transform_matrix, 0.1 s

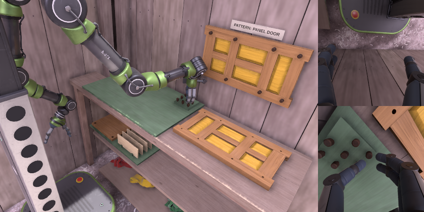R 659 -339 931, -2 -2 -100, -62 -78 3, 19, tips 0 -19 145, 12 17 147, -12 17 147. L 110 220 619, -18 0 -98, -98 0 18, 126, tips 0 75 145, 12 -74 147, -12 -74 147. Base. Camera -256 -940 1574, 62 56 -54, 69 -72 5
right matrix: 0.784 -0.620 -0.022 0.659 -0.620 -0.784 -0.020 -0.339 -0.004 0.029 -1.000 0.931; gripper: 0.019; thumb: 0.000 -0.019 0.145; index: 0.012 0.017 0.147; middle: -0.012 0.017 0.147
left matrix: -0.001 -0.985 -0.175 0.110 -1.000 0.001 0.002 0.220 -0.002 0.175 -0.985 0.619; gripper: 0.126; thumb: 0.000 0.075 0.145; index: 0.012 -0.074 0.147; middle: -0.012 -0.074 0.147
base: 0.000 0.000 0.000

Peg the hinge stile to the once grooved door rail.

right matrix: 0.796 -0.605 -0.010 0.663 -0.605 -0.796 -0.018 -0.336 0.003 0.021 -1.000 0.931; index: 0.012 0.018 0.147; middle: -0.012 0.018 0.147
left matrix: -0.001 -0.985 -0.175 0.110 -1.000 0.001 0.001 0.220 -0.001 0.175 -0.985 0.619
